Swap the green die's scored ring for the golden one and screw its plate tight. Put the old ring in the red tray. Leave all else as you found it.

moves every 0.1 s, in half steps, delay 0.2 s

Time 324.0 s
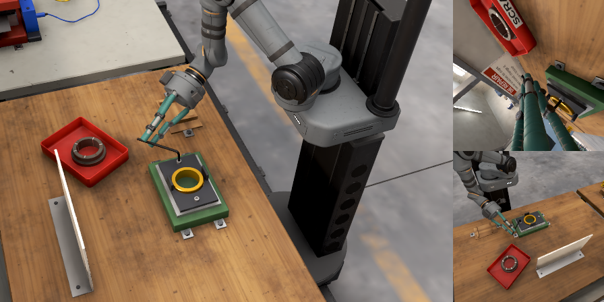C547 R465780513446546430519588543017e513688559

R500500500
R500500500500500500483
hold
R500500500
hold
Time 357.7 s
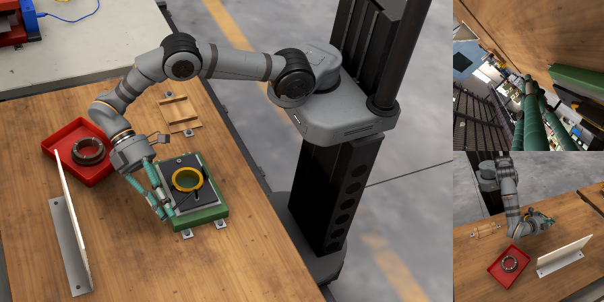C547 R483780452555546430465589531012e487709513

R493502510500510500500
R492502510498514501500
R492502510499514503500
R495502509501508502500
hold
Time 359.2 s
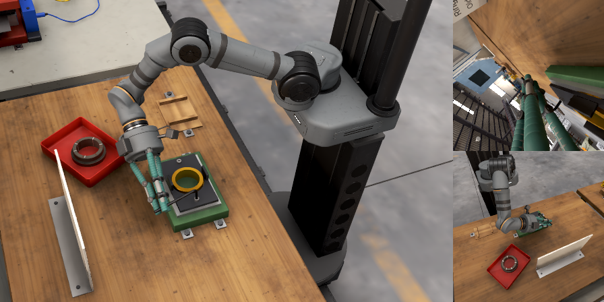C547 R479781457536546419473588539011e492703519

R492500512499516503500e519496513
R487500524497532503500
R485498531497538503500
R486500533501534502500
R487502534502532499500
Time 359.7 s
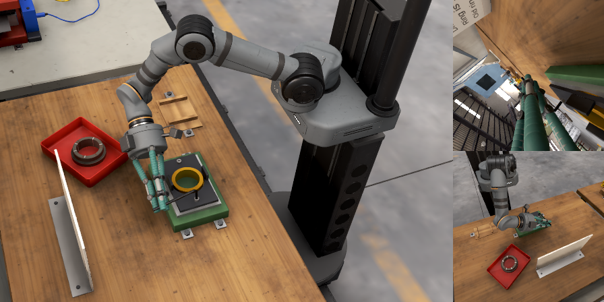C547 R478780459522545413478589541011e498700524

R491502537502532499500
R493500538502530499500
R495502537502528499500
R498502529502516499500
R500502520502504499500
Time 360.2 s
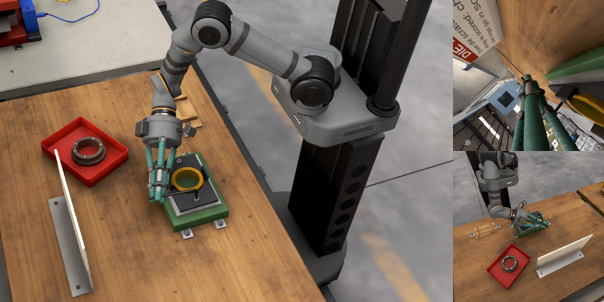C547 R475780466494545411491589545011e507695529

hold
hold
R500500520502512504500
R501502526502522505500
R502502523502518504500
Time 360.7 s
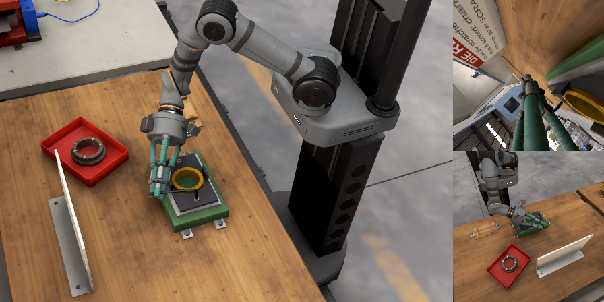C547 R475780468490545411494589546011e508694530

hold
hold
hold
R501502517501508502500
R502502523501514502500
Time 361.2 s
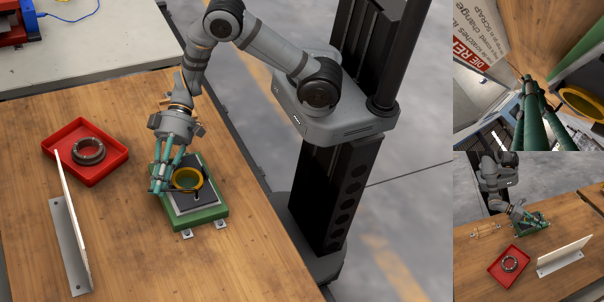C547 R475780470479545413497589546011e512693531

R503502525501516502500
R504502524503516501500
R503502521
R502502514502502499500
hold
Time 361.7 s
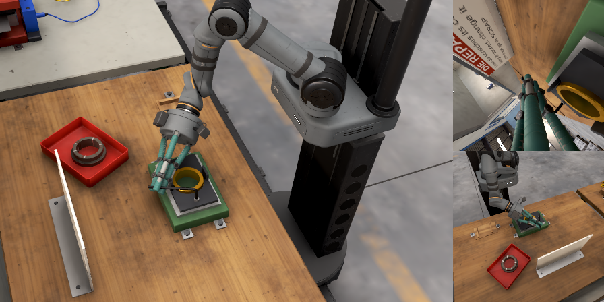C547 R475780472468544416502589546011e516692532

hold
R501502497502492499500
R498502486501484497500
R496500486500486496500
R497494493
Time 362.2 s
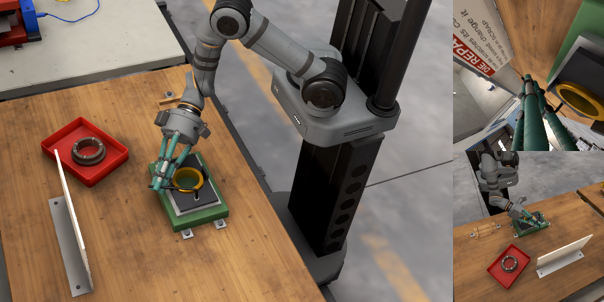C547 R475780472471545416502588547011e514692531

R497488497
R497486499499502503500
R497490499
hold
R502500499
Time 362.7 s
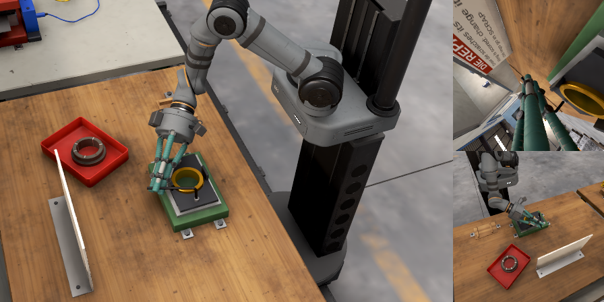C547 R475779471475545414500588547011e514690530

hold
hold
R501498497
R502494495500496500500
R508490483503480501500
R514490474507464501500
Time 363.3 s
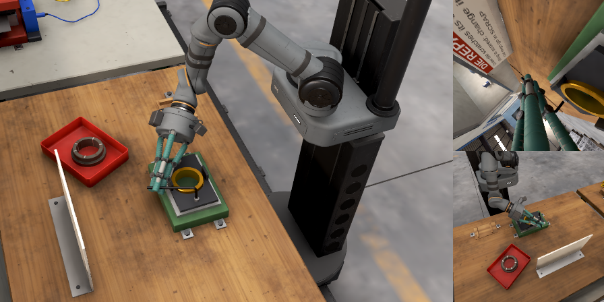C547 R475778470475545414500588547011e514690530

R518494468507452501500
R521494464504448500500
R522494461502446499500
R523494463500446500500
R523494463497446499500
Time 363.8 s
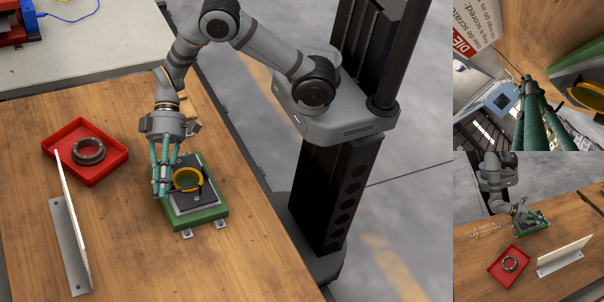C547 R479776463504549413484586548011e508690525

R523494463496446500500
R522494466493448499500
R520494467492454497500
R515496476494466496500
R510498484495478498500
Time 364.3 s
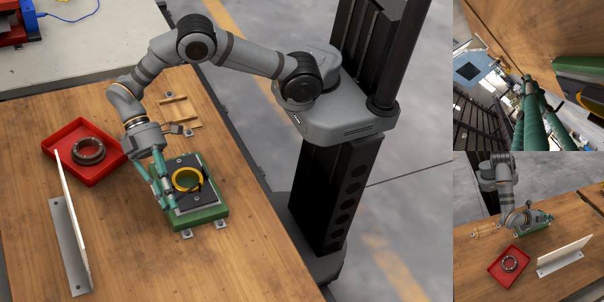C547 R485774454546548425463587533011e494700515

R506498493496490500500
R503498497
hold
hold
hold
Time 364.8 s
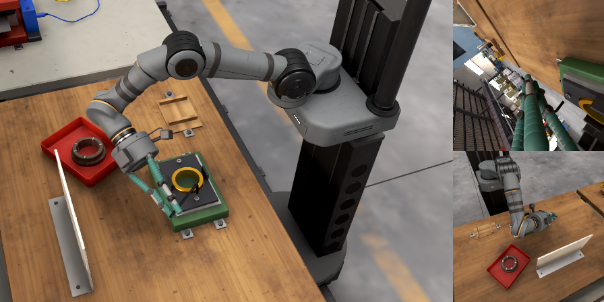C547 R487774450560544434459589522011e489706510

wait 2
R500508500501500502500
R498516501502502504500
R498522501502502504500
R500524500502502504500
R500520500
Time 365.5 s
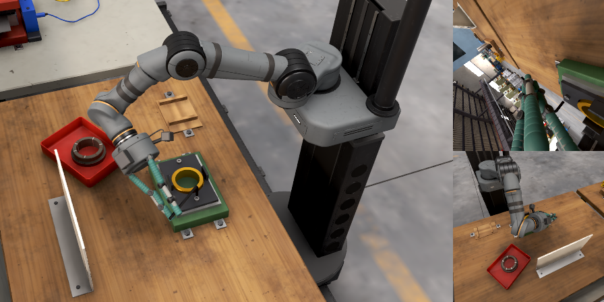C547 R487776450559546433458588523011e489706510

R500514500
hold
hold
R500500500
hold
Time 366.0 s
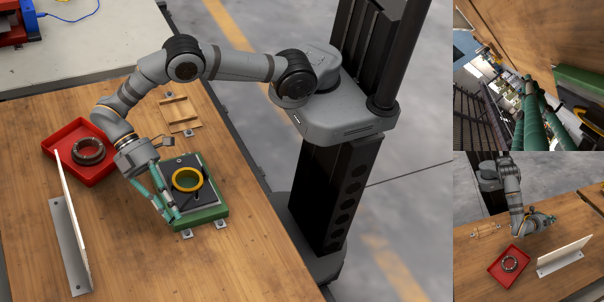C547 R487780450558547433457587524011e489708510

R498500501500502500500
R492500506499510498500
R483502512497516499500
R481502515499520498500
R479504521500522500500
R474504525501524502500
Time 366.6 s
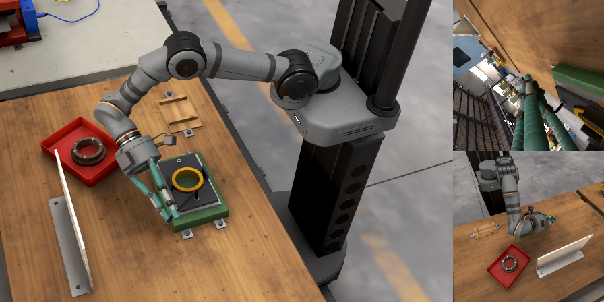C547 R486780451553545428460588526011e489707512

R472504530503522501500
R477504526503514501500e509498520
hold
hold
hold
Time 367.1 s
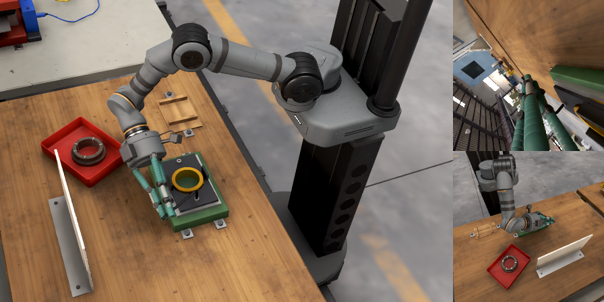C547 R483780453541545420465588531011e492705516

R498502505499490503500
R510500493496480506500
R515500489497478503500
R517500488499480503500
R512500492499488503500
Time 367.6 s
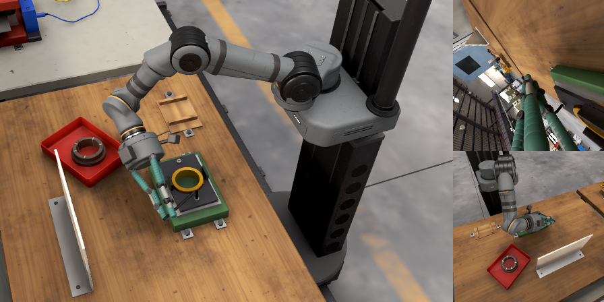C547 R484780452547544424461588527011e492706515

hold
hold
hold
R502502499500500500510
R502502499500500500505
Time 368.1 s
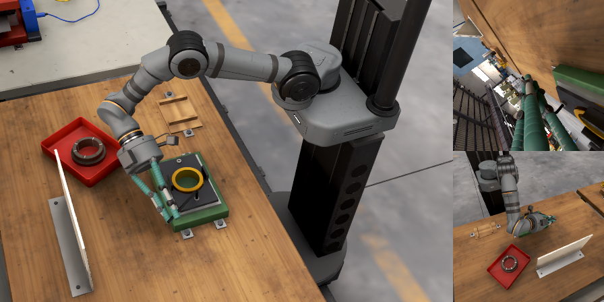C547 R486780450552545427458588524011e491707512

hold
hold
hold
R502500504500496500500
R506500508501492497500
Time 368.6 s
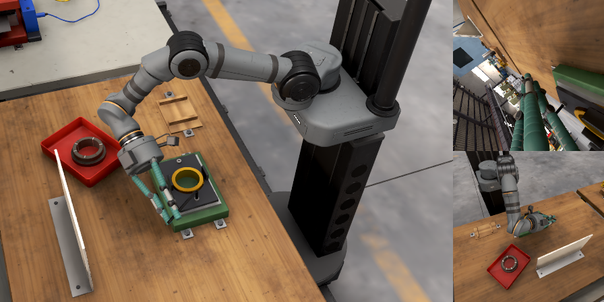C547 R486780450552545427458588524017e491707512

R510500517505488496500
R513498523506486495500
R513498525506484495500
R514500522506484495500
R511500519505488496500
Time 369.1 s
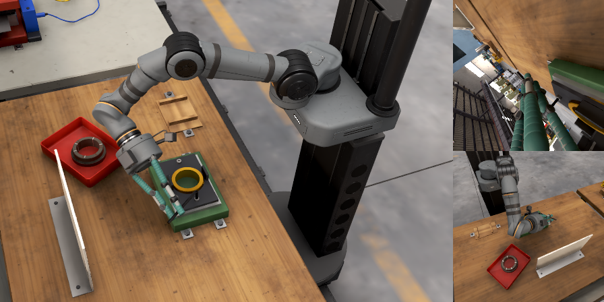C547 R489780455561546435459588523017e488708512

R508500514505490496500
hold
R503500501
hold
R501500502500500500483
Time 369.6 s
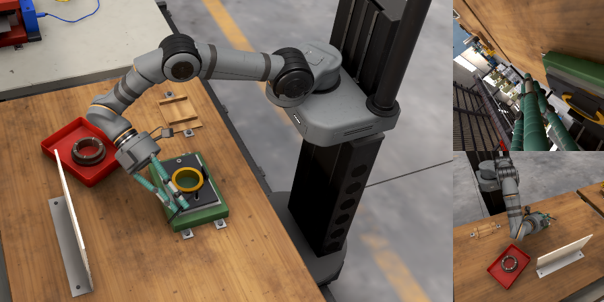C547 R491780458567546441459588523017e486709511

hold
hold
hold
hold
hold
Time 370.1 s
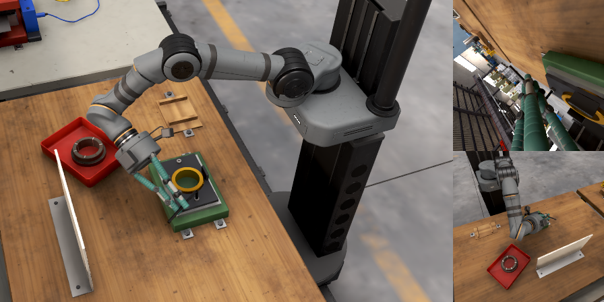C547 R491780458567546441459588523012e486709512

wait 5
R497498499505500498500
R497496499508498494500
R497490499
R498488501500500500500
hold
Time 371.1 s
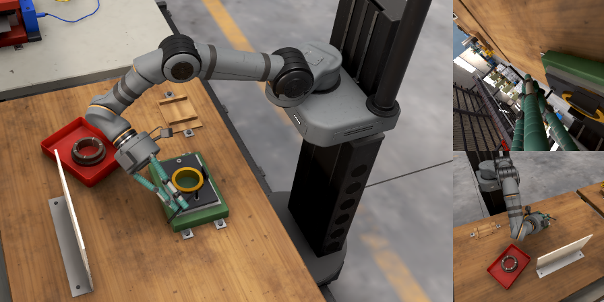C547 R491780458568547443461588526012e486710511

R502498499498500501500
hold
R500500500
R501498502
R500490500
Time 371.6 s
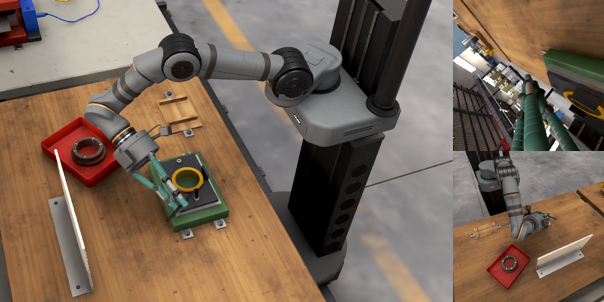C547 R491778458568547443461588525012e486709511

R500482500
R500468500
R500458500505504496500
R499454503534528482500
R499458507562552467500
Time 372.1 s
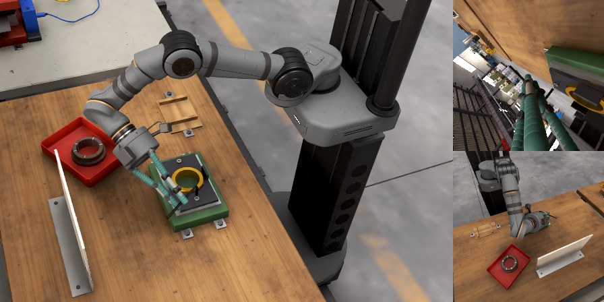C547 R491774458568547443461588526012e487706511

R499468522566556466500
R499480538558554467500
R497492552551554468500
R497498561548554470500
R499500564546554470500e537472529
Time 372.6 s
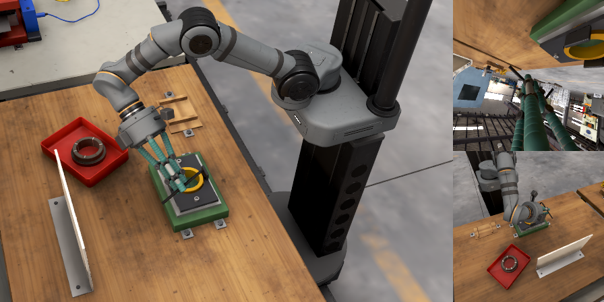C547 R490765462556558441501571571012e497691514

R499500566546556470500
R501502565543558469500
R499502564541560470500
R497502565537562470500
R499500564535562471500
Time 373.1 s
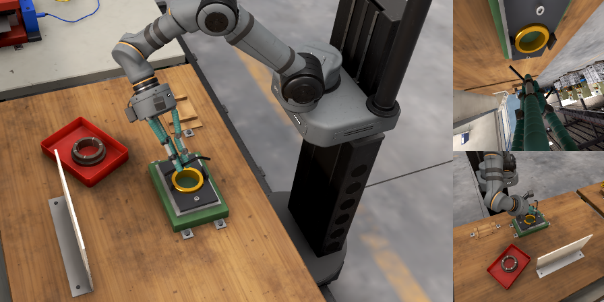C547 R490765479543569442556530577012e507682522

R499500564533564472500
R499500566533566472500
R499502566529568472500
R499502564525568473500
R497502565523570472500
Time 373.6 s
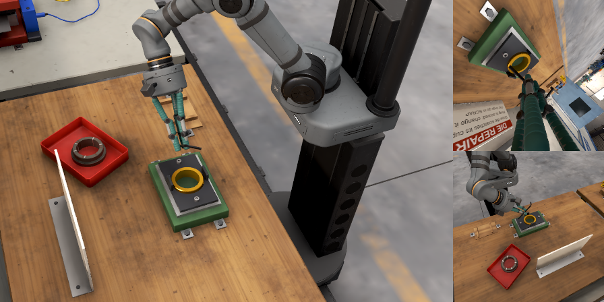C547 R489765497527578444594491533012e517675530

R499500564523570472500
R499500564519570474500
R499500566517572475500
R498500567513572476500
R498502567512574477500
